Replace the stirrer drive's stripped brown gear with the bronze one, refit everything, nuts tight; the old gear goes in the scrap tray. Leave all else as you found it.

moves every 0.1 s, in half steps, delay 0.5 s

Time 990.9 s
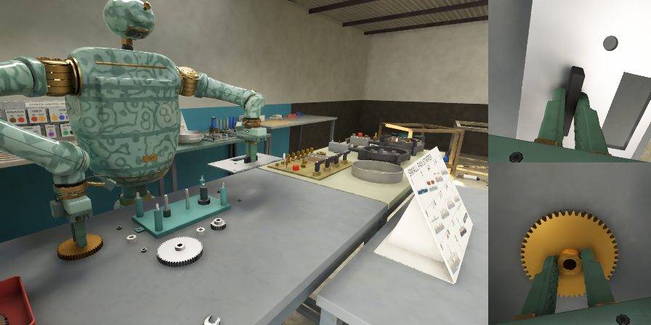C515 R396595402500600500572500431025e336501386 L506566501500600500428500569011e508511573

R556404555
R576420569e591470486
R585442578e612480489
R588456584e625488497
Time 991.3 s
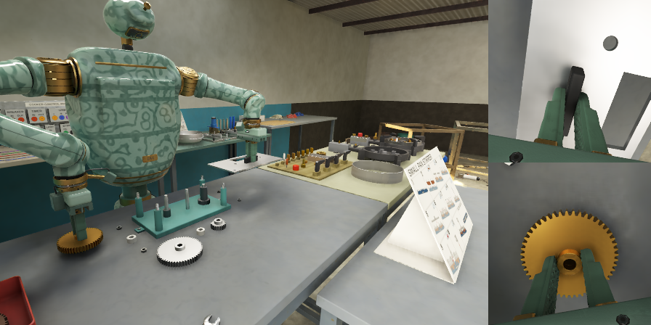C515 R397585404500600500572500431025e335497386 L506566500500600500428500569011e508511573

R589466589501500498500e628498510
R590476589e631502522
R592482590e630504533
R592492590e627510545
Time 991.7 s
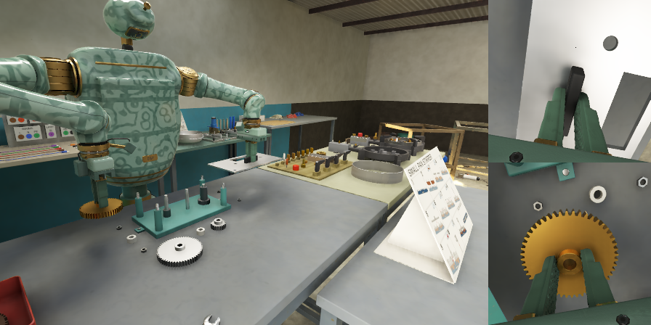C515 R411570417499600500572500431025e351492384 L506566501500600500428500569011e508511573

R591498588e618514554
R587506583e608518562
R578514574e589522560
R554518554e560522546
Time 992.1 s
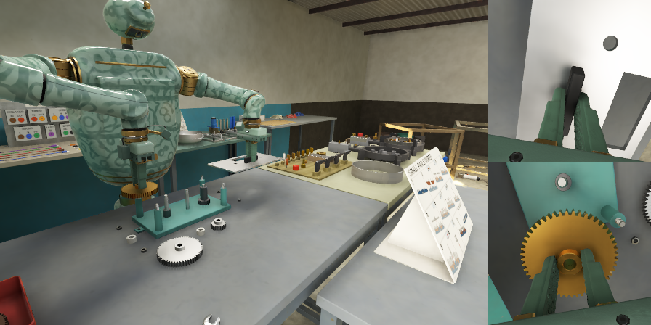C515 R430566435499600500572500431025e378493387 L506566501500600500428500569011e508510573

R529518532e533516529
R510508511e514508513
R504498502e505500504
Re502498501
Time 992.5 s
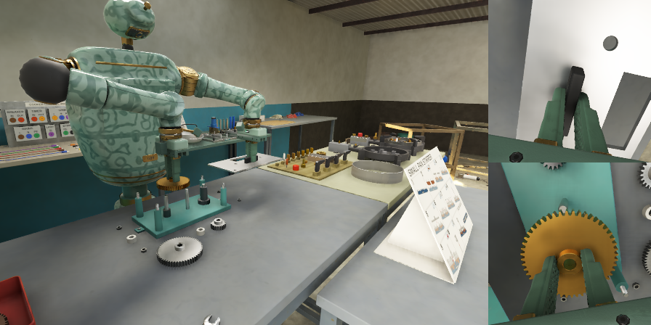C515 R448569452499600500572501431025e401497399 L506566501500600500428500569011e508510573

hold
hold
R497492501
R497494501500502500500
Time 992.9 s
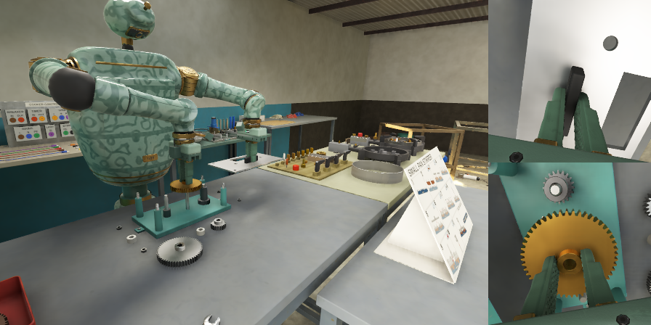C515 R453572455500600500572500431025e405500403 L506566501500600500428500569011e508510573

R497496501500506500500
R497500501500508500500
R497502501
R497504501
R499504502
R497502501
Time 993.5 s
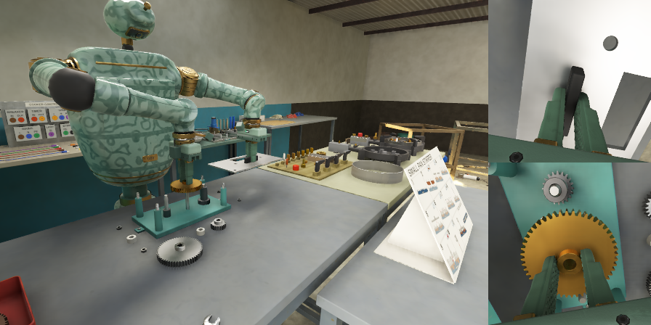C515 R453572455500600500571500430025e405500403 L506566501500600500428500569011e508511574

hold
R497494501
hold
hold
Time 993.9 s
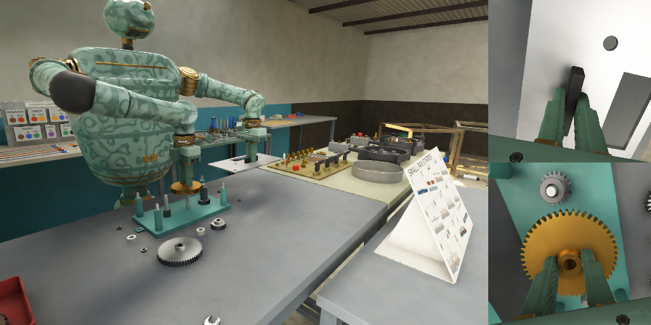C515 R453575456500600500569500428025e405502403 L506566501500600500428500569011e508511574

hold
hold
R495490502
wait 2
R495496502
R495508502
R495522502
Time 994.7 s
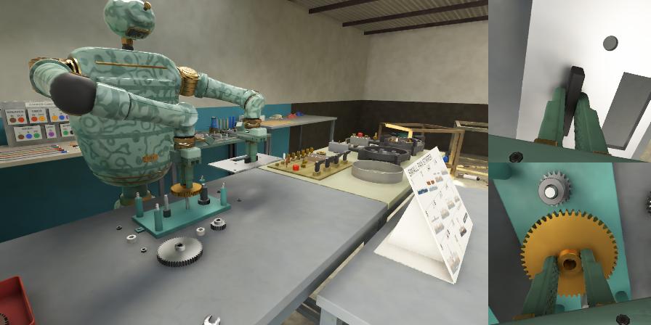C515 R453575456500600500569500428025e405502403 L506566501500600500428500569011e508511573

R495536502
R495542502
R495542502
R495538502
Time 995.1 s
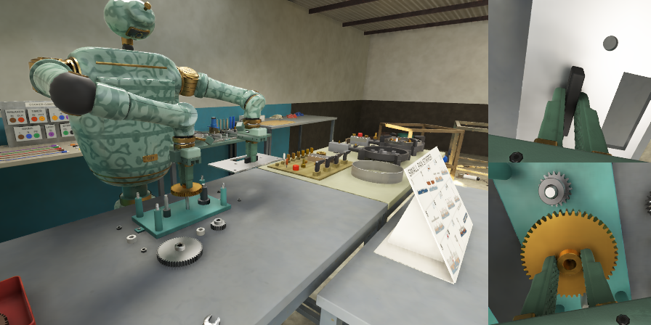C515 R453576456500600500569500428025e405503403 L506566501500600500428500569011e508511574

R495530502
R495520502
R495508502
hold
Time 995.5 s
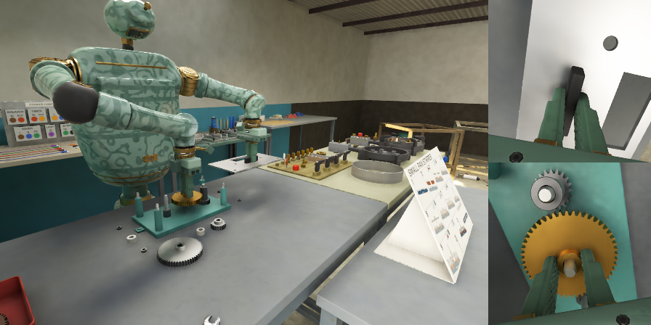C515 R453585456500600500569500428025e405508405 L506566501500600500428500569011e508511573

hold
R495500502
R495502502
hold
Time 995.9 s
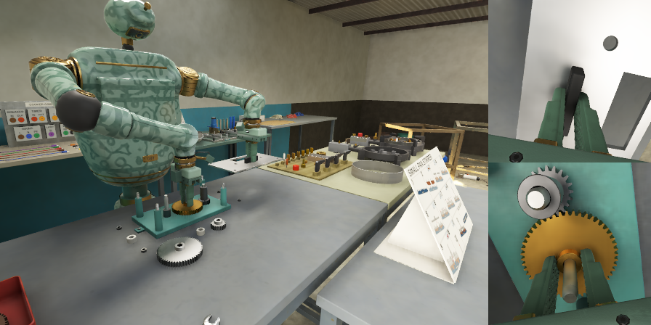C515 R453591456500600500569500428025e405512406 L506566501500600500428500569011e508510573

hold
R497492501500500500500
hold
hold
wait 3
